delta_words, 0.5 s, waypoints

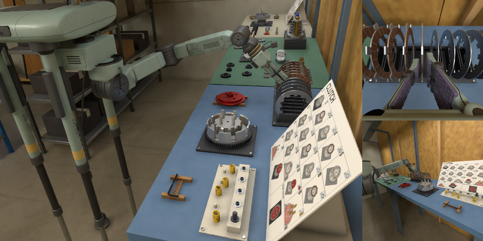R 388 469 1162, 68 71 -20, -29 0 -96, 12. Base. Camera 605, -4 49 87, 100 8 0

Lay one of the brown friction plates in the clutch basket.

R right 0 close 12 B500500500
